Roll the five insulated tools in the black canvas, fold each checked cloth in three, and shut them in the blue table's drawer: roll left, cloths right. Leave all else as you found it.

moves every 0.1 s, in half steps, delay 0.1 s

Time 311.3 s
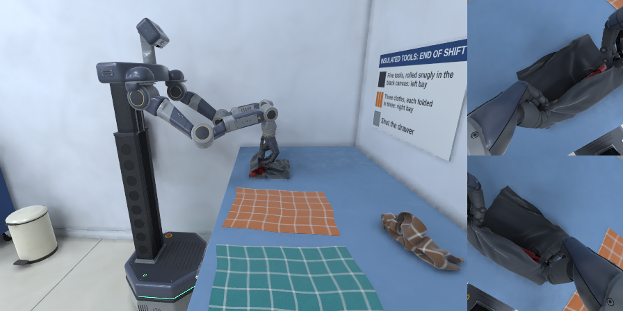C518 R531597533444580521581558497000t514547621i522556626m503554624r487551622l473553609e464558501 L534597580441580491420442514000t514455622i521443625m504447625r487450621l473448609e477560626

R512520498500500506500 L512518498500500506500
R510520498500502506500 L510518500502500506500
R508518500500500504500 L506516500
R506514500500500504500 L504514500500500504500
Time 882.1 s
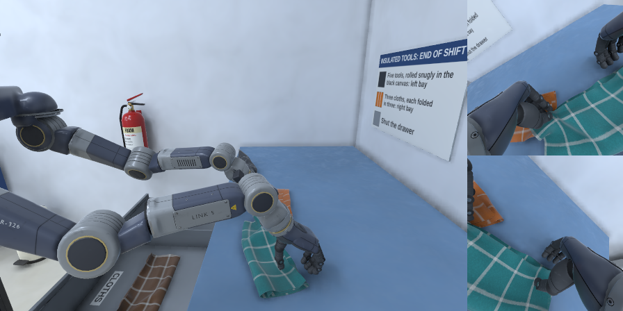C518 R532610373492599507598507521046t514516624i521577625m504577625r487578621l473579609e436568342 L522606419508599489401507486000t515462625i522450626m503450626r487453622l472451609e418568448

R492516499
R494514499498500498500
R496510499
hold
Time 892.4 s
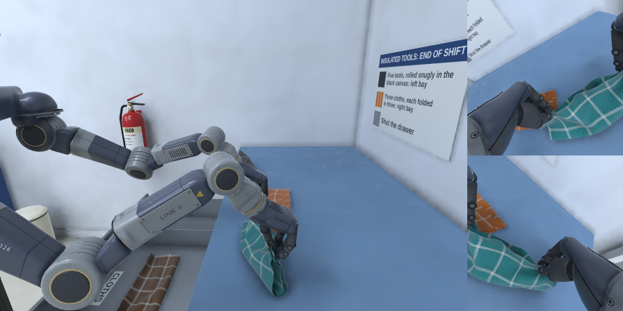C518 R519593370499599511599499515000t515540626i522553626m504551626r487547622l473549609e429580339 L513593417505599488401503486000t515462625i522450626m503450626r487453622l472451609e417569452

R478474500 L476476500500498502500
R478474500500498498500 L475476502
R479474502 L473476501500498500500
R477474502500498500500 L473476501500498498500
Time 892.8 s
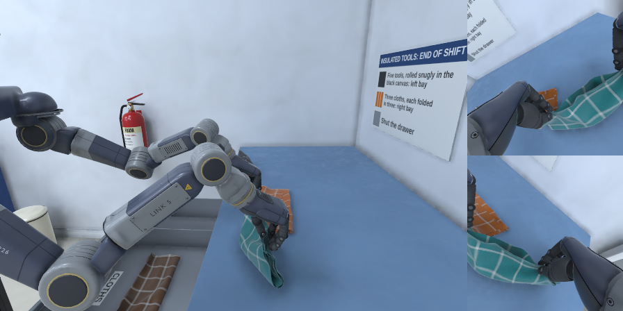C518 R515588370501599512599497515000t515540626i522553626m504551626r487547622l473549609e428582338 L508588417504599488401502485000t515462625i522450626m503450626r487453622l472451609e416569454

R477474502500498500500 L473476501
R477476502500498498500 L475476504502498500500
R479480504 L477478502500498500500
R481484505500498500500 L480482500500498500500
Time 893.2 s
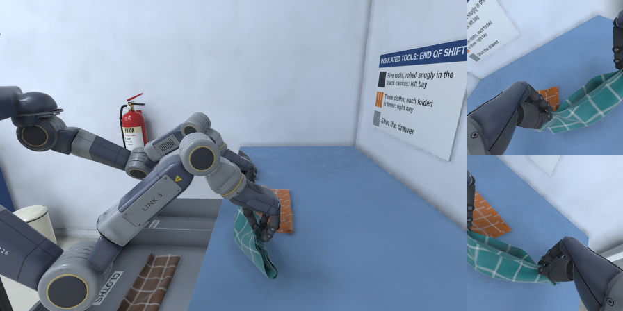C518 R511583371502599512599496516000t515540626i522553626m504551626r487547622l473549609e428582338 L503583418505599489401503483000t515462625i522450626m503450626r487453622l472451609e415571456

R485488503 L484488501
R491492503 L489492502
L494494501e499496508
hold
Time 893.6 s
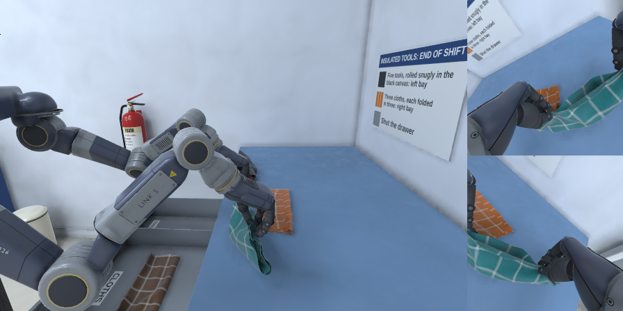C518 R509581371501599512598497517000t515540626i522553626m504551626r487547622l473549609e428582338 L500581418505599489402503483000t515462625i522450626m503450626r487453622l472451609e414571457

R496498499
hold
hold
L498498500500500498500
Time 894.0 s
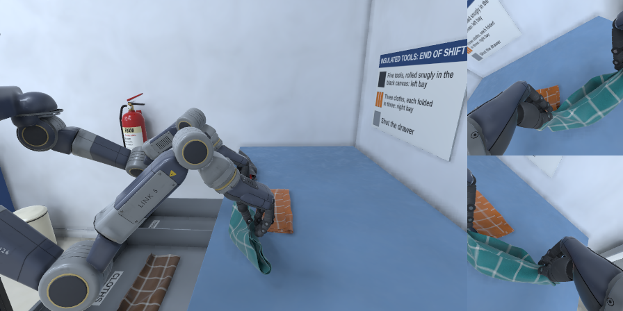C518 R508581371501599512598497517000t515540626i522553626m504551626r487547622l473549609e428582338 L500581418505599489402503483000t515462625i522450626m503450626r487453622l472451609e414570457

hold
L498500502
hold
hold
hold
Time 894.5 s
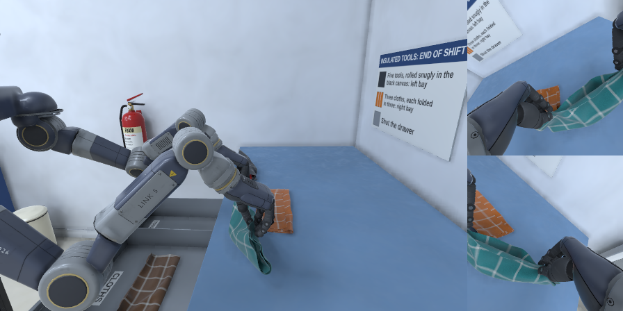C518 R508581371501599512598497517000t515540626i522553626m504551626r487547622l473549609e428582338 L500581418506599489402504483000t515462625i522450626m503450626r487453622l472451609e414571457

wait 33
B497505495
B492516485
B486530473
B481541463
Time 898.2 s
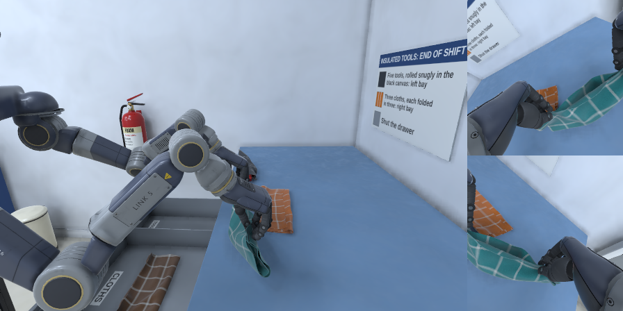C518 R506581369501599513599497514000t515540626i522553626m504551626r487547622l473549609e425582339 L499581416505599489401503486000t515462625i522450626m503450626r487453622l472451609e414571459

B478549456
L496498504 B477553453
B476553452
B478549455
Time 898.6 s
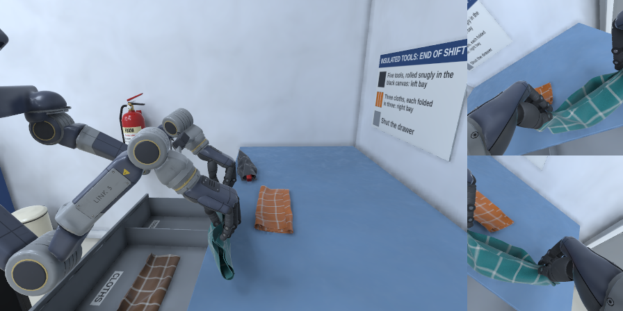C518 R489580369503599512600496501000t515540626i522553626m504551626r487547622l473549609e407582348 L488581416504599488400504499000t515462625i522450626m503450626r487453622l472451609e411571468

B481541461
B486531471
B491519482
hold
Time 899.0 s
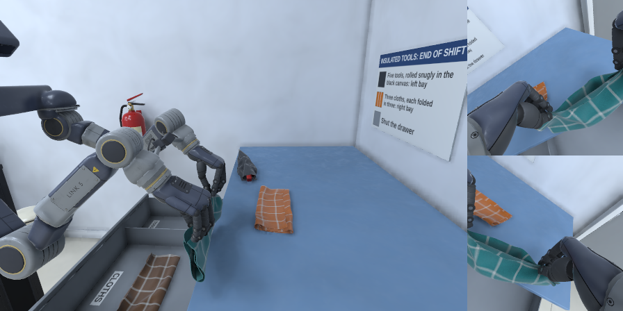C518 R477580368505599511599496490000t515540626i522553626m504551626r487547622l473549609e391582357 L481581416503599487401504510000t515462625i522450626m503450626r487453622l472451609e409571475

hold
hold
hold
hold
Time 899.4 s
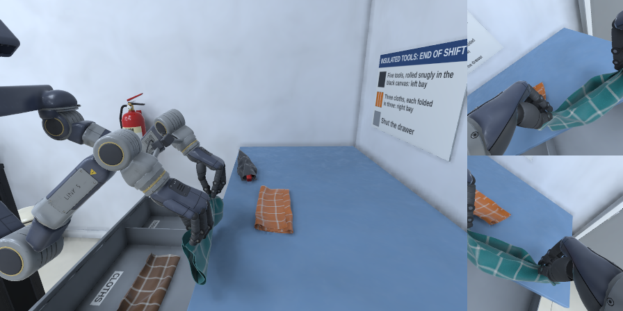C518 R477581367504599512599497489000t515540626i522553626m504551626r487547622l473549609e390582358 L481581414502599488401504511000t515462625i522450626m503450626r487453622l472451609e410571476

hold
hold
hold
hold
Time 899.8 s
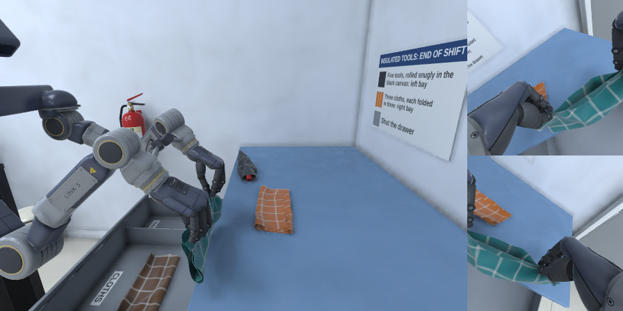C518 R476581368505599511599497489000t515540626i522553626m504551626r487547622l473549609e390582358 L481581415502599488401504510000t515462625i522450626m503450626r487453622l472451609e409571476

hold
R490498503 L490498503
R480498504 L481498506
R468500505 L469500507
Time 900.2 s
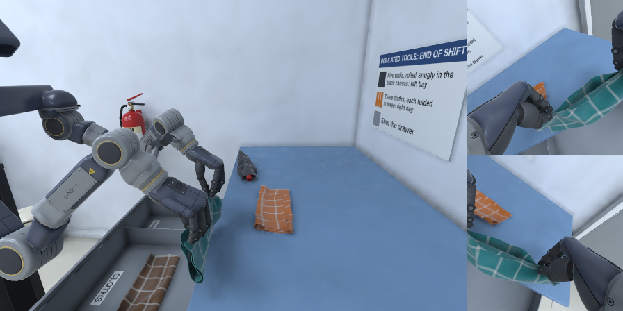C518 R475581368505599512599497489000t515540626i522553626m504551626r487547622l473549609e390582358 L480581415502599488401504510000t515462625i522450626m503450626r487453622l472451609e409571476

R461500508 L461500508
R453502509500500498500 L453500511
R447502510 L447502512500500498500
R447504510 L449504511
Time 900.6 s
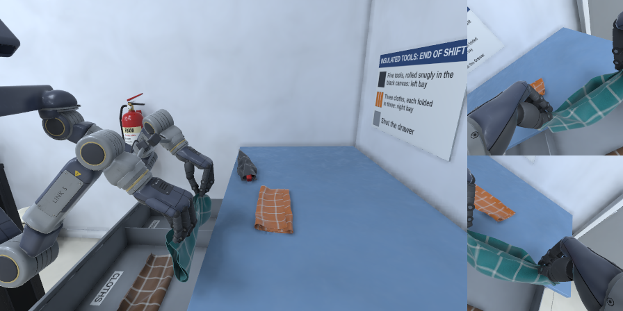C518 R466581369506599511599495489000t515540626i522553626m504551626r487547622l473549609e386587358 L471581417503599487401504510000t515462625i522450626m503450626r487453622l472451609e407575479

R453504509500498500500 L453506511
R459506508 L457508509
R460508506500500500500 L460508506500500500500
R464512506500500498500 L466510504e487516511
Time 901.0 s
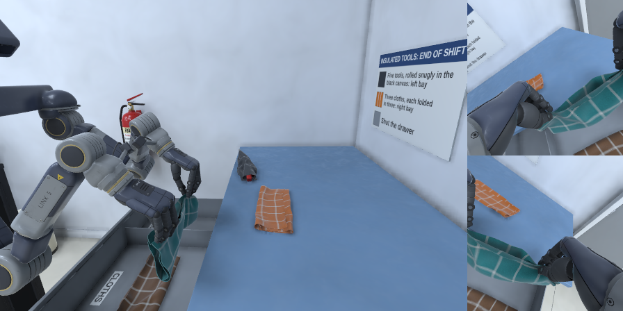C518 R457583371506599511599495490000t515540626i522553626m504551626r487547622l473549609e380593359 L461583419504599487401505510000t515462625i522450626m503450626r487453622l472451609e402581482

R468514503 L468514503500500498500e485516512
R470522503500500498500 L470522503
R472530503500500498500 L472530503500500498500
R472538503500500498500 L472538503500500498500
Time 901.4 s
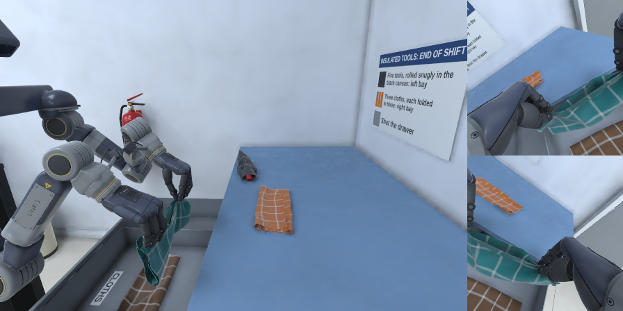C518 R450587372508599511599493490000t515540626i522553626m504551626r487547622l473549609e373598360 L455587420505599487401507510000t515462625i522450626m503450626r487453622l472451609e398586484

R474544503500500498500 L474544505500500498500
R478550502500500498500 L478550502500500496500
R482552502500500496500 L480552500
R484550502 L484550502500500498500
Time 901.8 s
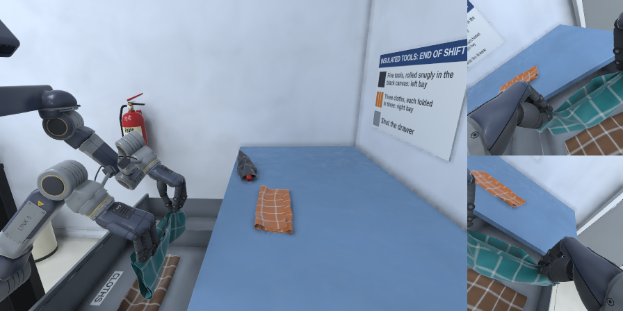C518 R445597372510599511599491490000t515540626i522553626m504551626r487547622l473549609e363604361 L450597420508599487401509510000t515462625i522450626m503451626r487453622l472451609e390594486

R488544501500500498500 L488542501
R492532501 L494532501500500498500
R496520500 L496522498e486506505
R498510500 L496510500
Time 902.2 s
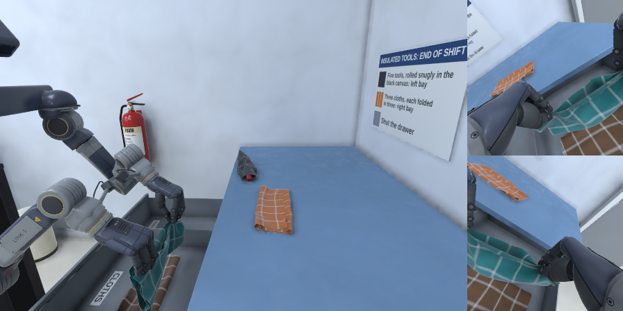C518 R443606373511599511599490490000t515540626i522553626m504551626r487547622l473549609e353608363 L448606420509599487401510510000t515462625i522450626m503451626r487453622l472451609e381599486

hold
hold
hold
hold
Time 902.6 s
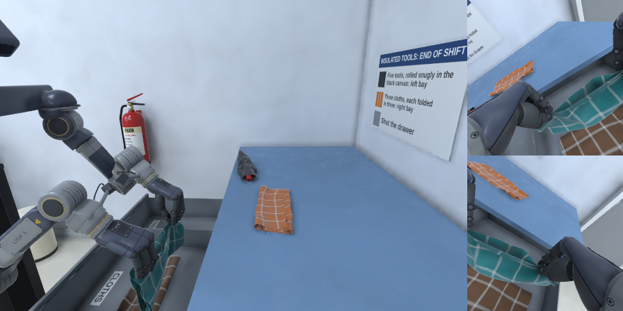C518 R443607373511599511599490490000t515540626i522553626m504551626r487547622l473549609e352608363 L448607420509599487401510510000t515462625i522450626m503451626r487453622l472451609e381599487

hold
R500498500
hold
hold
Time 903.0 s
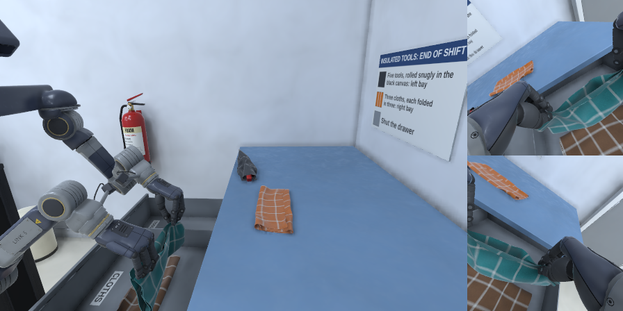C518 R443607373511599511599490490000t515540626i522553626m504551626r487547622l473549609e352608363 L448607420509599487401510510000t515462625i522450626m503451626r487453622l472451609e381599487

hold
hold
R498508500500500498500 L500508500500500498500
R498518500 L500518500
R500528500500500496500 L500528500500500496500
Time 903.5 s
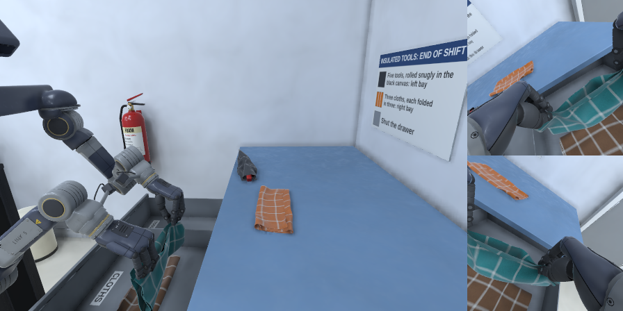C518 R444608373512599511599489490000t515540626i522553626m504551626r487547622l473549609e351608364 L448608420509599487401511510000t515462625i522450626m503451626r487453622l472451609e380600487

R502536498499500494500 L502536502499500494500
R504546498499500494500 L504546502499500494500
R506550499499500494500 L506550499499500494500
R508548499499500492500 L508548499499500492500
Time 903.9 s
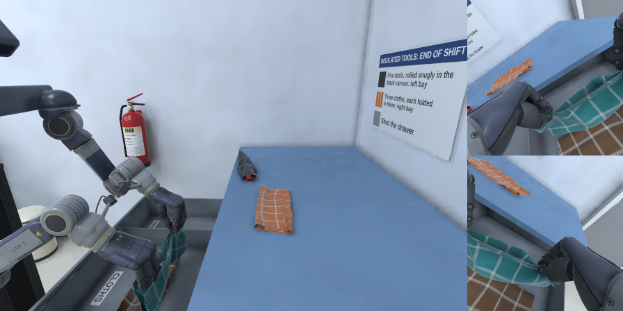C518 R444616372515598511599486490000t515540626i522553626m504551626r487547622l473549609e345610365 L449616420513598486402514510000t515462625i522450626m503451626r487453622l472451609e374603487

R510544499499500492500 L510544499499500492500
R512538499499500492500 L512538499499500492500
R514532499499500490500 L514534501499500490500e486506501
R516528498499500488500 L516530498499500488500
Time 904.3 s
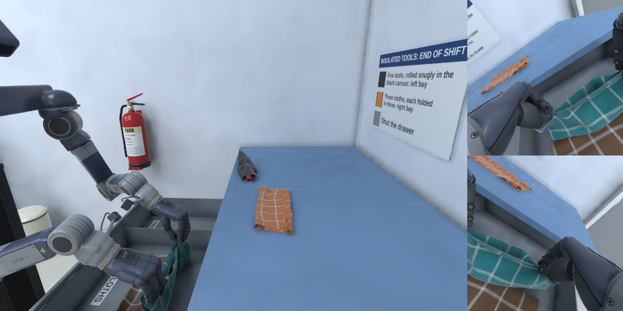C518 R447626372520597510598481491000t515540626i522553626m504551626r487547622l473549609e339611366 L452626420518597486402519510000t515462625i522450626m503451626r487453622l472451609e367606486

R518526498499500488500 L520526498499498488500
R520524498499500488500 L520524498499500490500
R522524498499500490500 L520522498499500490500
R522522498499502490500 L520520500499500490500
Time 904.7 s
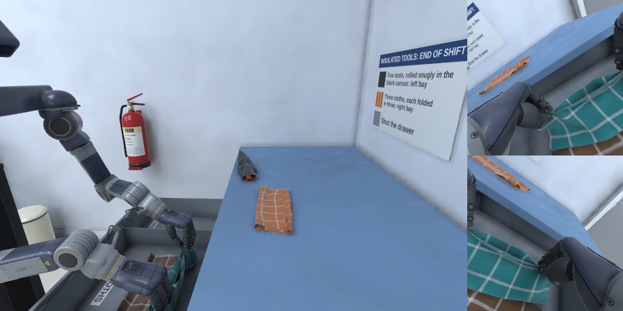C518 R452632372528596509596473491000t515540626i522553626m504551626r487547622l473549609e337611366 L457632419525596485404527510000t515462625i522450626m503451626r487453622l472451609e365607486

R522518498499502490500 L520520498499500490500
R520518500499500490500 L522520498499500490500
R520518500499500490500 L522518498499500490500
R520518498499500492500 L522516500499500490500
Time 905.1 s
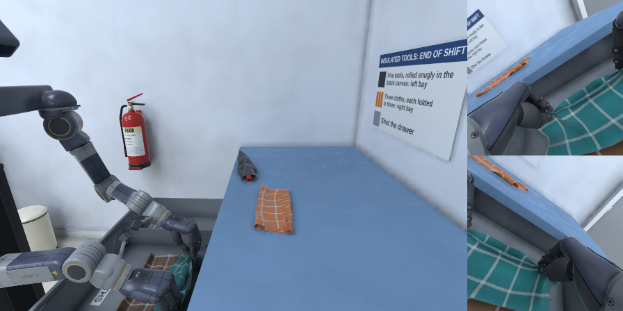C518 R457637371535593508594466490000t515540626i522553626m504551626r487547622l473549609e338611366 L462637419532593485406534510000t515462625i522450626m503451626r487453622l472451609e365607485

R518516498499500492500 L518516498497500492500
R518514498499500492500 L516514498497498492500
R516514498499500492500 L516514500499498492500
R514514499499500492500 L516514498499500494500
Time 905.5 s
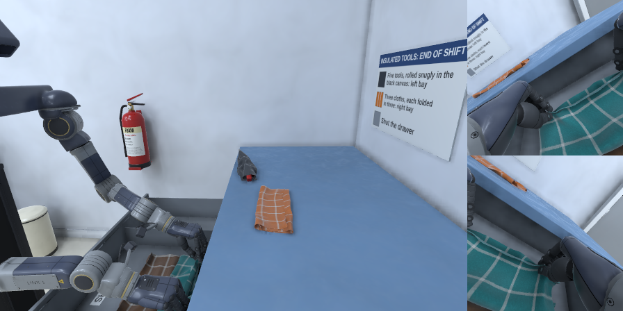C518 R462641371540591508591461491000t515540626i522553626m504551626r487547622l473549609e340611366 L467641418538591484409540509000t515462625i522450626m503451626r487453622l472451609e366607484

R514514499499500494500 L514512499499500494500
R512510499499500494500 L512510499499500494500
R508508499 L508508499499500494500
R506506499500500496500 L506506501
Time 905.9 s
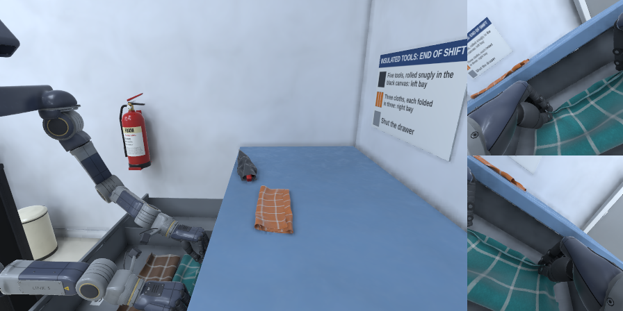C518 R466644370544589507589456491000t515540626i522553626m504551626r487547622l473549609e341611366 L470644418542589483410544509000t515462625i522450625m503451626r487453622l472451609e368606483

L502504500500500498500
R500500500
hold
hold
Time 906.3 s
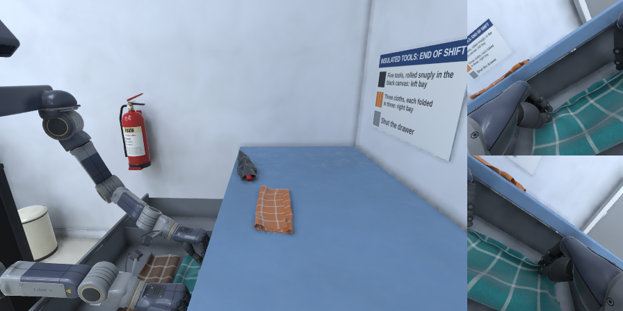C518 R467645370546589507589455491000t515540626i522553626m504551626r487547622l473549609e342611365 L472645418544588483411545509000t515462625i522450625m503451626r487453622l472451609e368606483

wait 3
Rt501517494i498490496m500496498r500501500l500501500 L500498502t501486495i498508497m501503498r500499500l500499500
R500498500t500507497i499496498m500501499r500505500l499505500 Lt501493498i498501499m501498499r500494500l499495500
Rt500499498i500503499m500505499r501506499l499507500 Lt500499499i499492501m500494499r501494499l500492500
Rt500496499i500506500m500505500r500507500l500508500 L500500500t500501499i499495499m500493499r500494499l500493500
Ri500504499m500505500r500506500l500506500 Lt501501499i500494499r500494500l500495500
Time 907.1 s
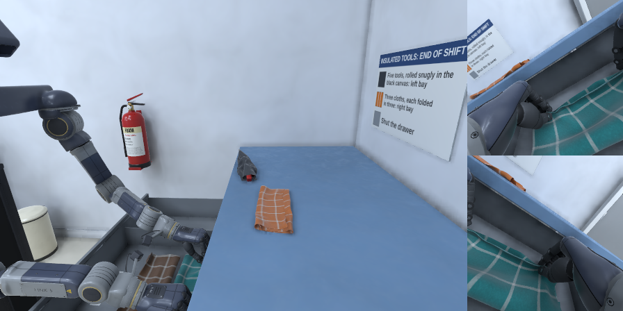C518 R467645370546589507589455491000t515540625i521554626m504553625r488551621l472553609e342611365 L472645418544588483411545509000t514463625i521449626m504447625r488448622l472446609e368606483

Rm500502500 L498498500i500494499l500497500
Ri500499500 Li500496500
Rt500498500i500501500m500502500r500503500l500503500 Lt500503500i500497500m500498500r500497500l500496500
Ri500502500 Ll500497500
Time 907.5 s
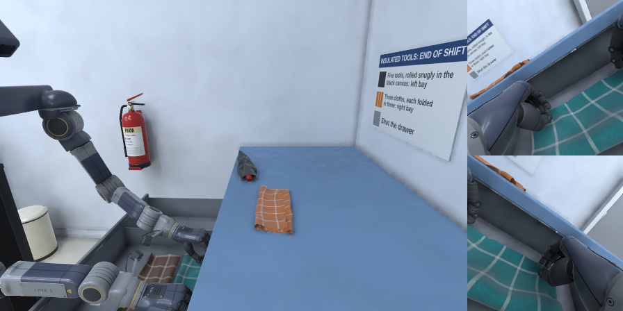C518 R467645370546589507589455491006t515536624i521558625m504558625r488557621l472559609e342611365 L472645418544588483411545509006t515464624i521442625m504443625r488443622l472441609e368606483

R500498500i500502500 L500498500t500503500i500498500m500497500r500497500l500497500
Rt500496500i500504500m500503500r500503500l500503500 Lt500503501i500497501m500497501r500496500l500497500
Ri500503500r500503500 Lr500497500
Lt500501500i500498500
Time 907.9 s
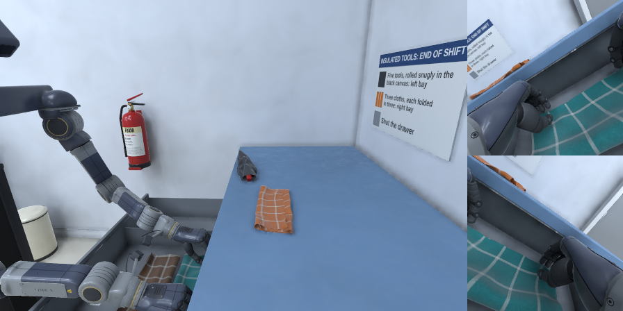C518 R467645370546589507589455491011t515534624i521560625m504560625r488560621l472563609e343610365 L472645418544588483411546509013t515467624i521440625m504439625r488439621l472437609e369606483

Rt500498500i500501500m500502500r500502500l500502500
Rt500497500i500503500m500503500r500503500l500503500 L498498500t500503500i500497500m500497500r500497500l500497500
hold
L498496500r500498500
